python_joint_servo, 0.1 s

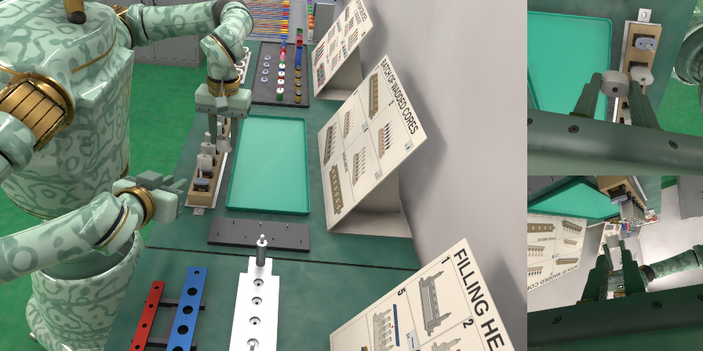R joints -32 66 45 135 152 -64 135, 359 -242 167, 26 91 -33, -96 28 1, 18. L joints 114 3 -87 94 -116 114 -43, 428 -62 158, 1 0 -100, -99 14 -1, 34. Torso joints 226. Base. Camera 540 -873 678, -2 80 -60, 100 6 5
right.servo_j([-0.564, 1.148, 0.788, 2.363, 2.647, -1.121, 2.365])
right.gripper.move(0.018)
left.servo_j([1.994, 0.044, -1.513, 1.640, -2.033, 1.988, -0.755])
left.gripper.move(0.034)
torso.move(0.226)
base.move(0.000, 0.000, 0.000)

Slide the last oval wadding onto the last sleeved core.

left.servo_j([1.979, -0.039, -1.477, 1.674, -2.057, 2.012, -0.552])
